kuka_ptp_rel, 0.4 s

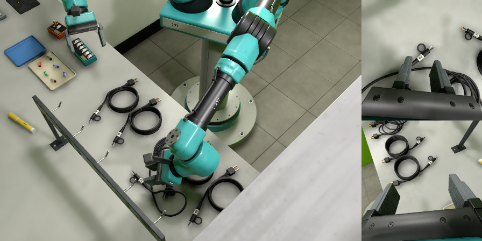R joints 14 20 112 63 29 58, 568 -299 178, 59 53 -61, 72 -68 11, 94. L joints -5 70 41 30 56 97, 866 65 66, 23 -71 -67, -95 -31 1, 36. Camera 1260 330 1067, -50 -22 -84, -38 92 -1

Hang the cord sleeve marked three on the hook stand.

L: PTP_REL {A1 -0.72, A2 5.69, A3 -7.87, A4 -0.71, A5 2.59, A6 0.94}
